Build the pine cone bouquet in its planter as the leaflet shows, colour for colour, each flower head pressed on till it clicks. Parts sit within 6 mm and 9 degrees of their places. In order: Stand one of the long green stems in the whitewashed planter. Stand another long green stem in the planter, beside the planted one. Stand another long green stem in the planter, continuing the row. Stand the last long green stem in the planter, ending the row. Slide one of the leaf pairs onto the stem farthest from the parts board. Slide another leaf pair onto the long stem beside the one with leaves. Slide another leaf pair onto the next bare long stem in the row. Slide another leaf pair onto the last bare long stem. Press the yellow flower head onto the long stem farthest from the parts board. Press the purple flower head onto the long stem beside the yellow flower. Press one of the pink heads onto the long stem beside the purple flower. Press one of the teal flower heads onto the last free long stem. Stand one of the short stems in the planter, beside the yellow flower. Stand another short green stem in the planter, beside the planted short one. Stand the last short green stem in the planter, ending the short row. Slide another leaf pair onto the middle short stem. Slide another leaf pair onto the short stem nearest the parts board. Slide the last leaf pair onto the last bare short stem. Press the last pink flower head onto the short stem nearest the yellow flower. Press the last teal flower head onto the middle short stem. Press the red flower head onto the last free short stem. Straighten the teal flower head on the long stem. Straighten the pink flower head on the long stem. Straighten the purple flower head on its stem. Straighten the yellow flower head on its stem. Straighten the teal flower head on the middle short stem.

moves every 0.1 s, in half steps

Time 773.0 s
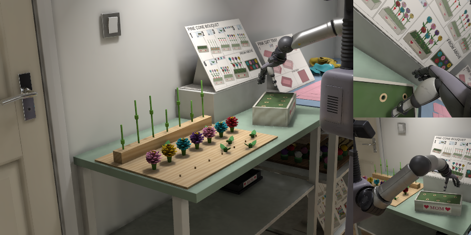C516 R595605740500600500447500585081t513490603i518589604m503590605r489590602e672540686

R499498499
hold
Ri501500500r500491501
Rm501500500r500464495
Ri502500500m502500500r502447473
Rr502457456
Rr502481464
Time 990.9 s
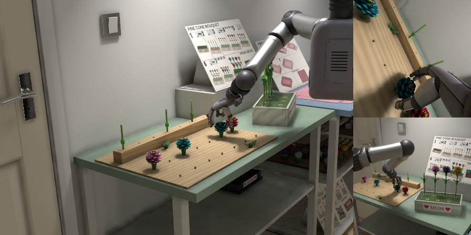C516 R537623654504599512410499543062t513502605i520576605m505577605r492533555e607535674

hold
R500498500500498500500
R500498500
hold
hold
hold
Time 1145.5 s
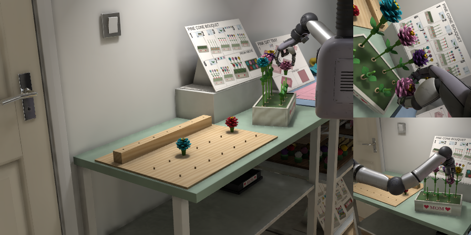C516 R613582735507599514409501541043t513509605i520565605m505564605r492536547e653570658

hold
R499496499
hold
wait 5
R500506494499504499500
R501512490499506499500
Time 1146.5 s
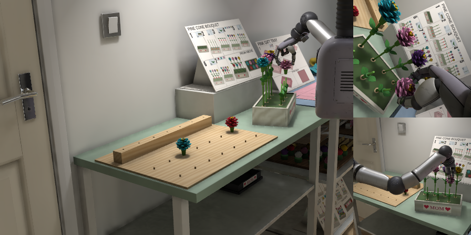C516 R613582735507599513409501542043t513509605i520565605m505564605r492536547e653569659

R501516490
R501514493
R500512497
R499510499
R497508500
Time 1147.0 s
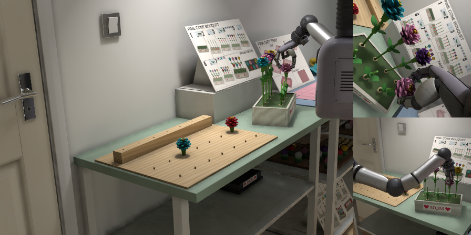C516 R613585734508599513410502543043t513509605i520565605m505564605r492536547e654571657

R499506501t501534491
R499506501
R499506499
R497506497
R498508496
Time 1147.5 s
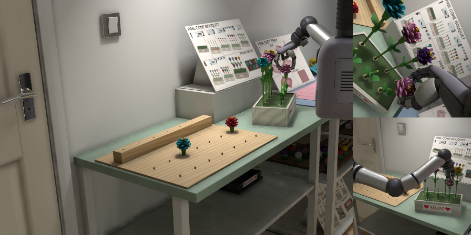C516 R613586734508599513410501543043t512509604i520565605m505564605r492536547e655572657

hold
hold
hold
R500510500
R501514501
R501520501
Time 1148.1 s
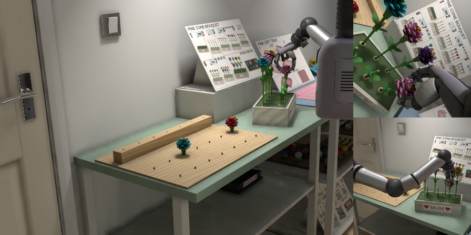C516 R613587734508599513410501543043t512509604i520565605m505564605r492536547e655572657

R501520501
R500520500
hold
hold
Rt505534491
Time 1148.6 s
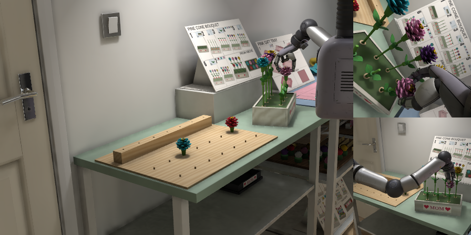C516 R613589734508599513410501543043t511509604i520565605m505564605r492536547e655572657

hold
hold
R500504500
R500498500
hold
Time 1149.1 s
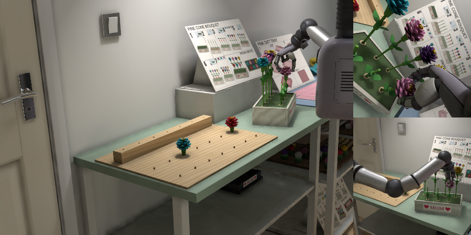C516 R613588735508599513410502543043t513509604i520565605m505564605r492536547e655572657

hold
hold
R500500497t502531493i498484497m501486496
Rt501523496i498488498m501490497
Rt501518498i499490499m501492498
Rt500514499i499492499m501494499
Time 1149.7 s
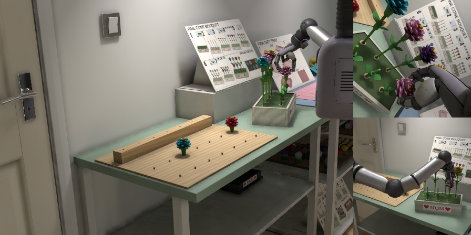C516 R613588735508599513410502543044t513508604i519565605m505564605r492536547e655572657

R497500495t500512499i499493499m501495499
R497502492t500510499i499495499m500496499
Rt500509499i499496499m500497499
Rt500508500r500500501
Rt500507500r500499502
